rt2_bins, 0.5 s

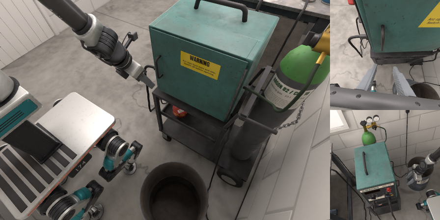R 413 -303 776, 41 -9 -91, -19 -98 1, 50. Camera 50 -690 1327, 43 36 -83, 57 -82 -6

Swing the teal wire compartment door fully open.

0 175 127 104 125 102 117 154
